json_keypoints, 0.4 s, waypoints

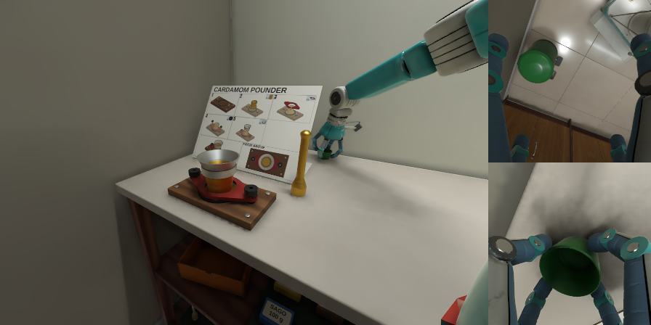R 463 -733 26, 24 -17 -96, -10 97 -20, 49, tips 0 -30 123, 31 0 123, 0 32 123, -32 0 123. L 352 319 319, 0 0 -100, 0 -100 0, 126, tips 0 73 123, 73 0 123, 0 -73 123, -73 0 123. Base. Head -40 23. Camera 148 -59 263, 71 -59 -39, -64 -77 0
{"right": {"points": [434.9, -712.5, 141.0, 466.7, -766.7, 33.1, 459.5, -699.2, 19.3], "thumb": [0.0, -30.5, 123.0], "index": [30.7, 0.0, 122.8], "middle": [0.0, 32.2, 123.2], "ring": [-31.9, 0.0, 122.6]}, "left": {"points": [352.1, 318.8, 439.5, 352.4, 246.1, 319.2, 352.3, 392.2, 319.7], "thumb": [0.0, 72.7, 123.1], "index": [72.8, 0.0, 123.1], "middle": [0.0, -72.8, 123.1], "ring": [-72.8, 0.0, 123.1]}, "base": [0.0, 0.0, 0.000], "head": [-0.696, 0.396]}

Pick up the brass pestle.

{"right": {"points": [434.7, -712.4, 155.0, 467.5, -775.6, 48.9, 458.4, -690.1, 31.5], "thumb": [0.0, -40.6, 123.0], "index": [39.7, 0.0, 122.7], "middle": [0.0, 40.7, 123.2], "ring": [-39.9, 0.0, 122.6]}, "left": {"points": [352.7, 319.1, 439.6, 352.6, 246.0, 319.6, 352.5, 392.1, 319.6]}, "base": [0.4, 0.0, 0.000], "head": [-0.687, 0.395]}
